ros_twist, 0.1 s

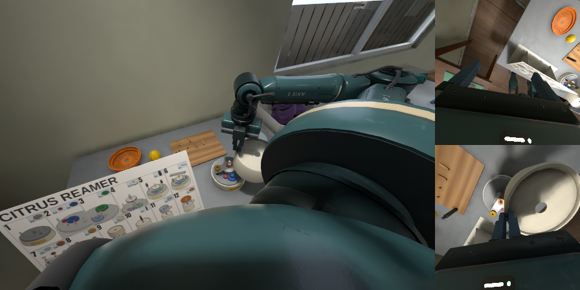R 287 -326 1004, 0 1 -100, -86 -52 -1, 7. L 505 314 1252, 0 0 -100, 0 -100 0, 110. Base. Head -42 48. Camera 88 -53 1382, 50 -45 -74, -67 -74 0

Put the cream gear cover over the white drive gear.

right_twist: {linear: {x: 0.047, y: 0.080, z: 0.025}, angular: {x: 0.00, y: 0.00, z: 0.00}}
right_gripper: {position: 0.000}
left_twist: {linear: {x: 0.000, y: 0.000, z: 0.000}, angular: {x: 0.00, y: 0.00, z: 0.00}}
left_gripper: {position: 0.110}
cmd_vel: {linear: {x: 0.000, y: 0.000}, angular: {z: 0.00}}
head: {pan: 0.00, tilt: 0.00}
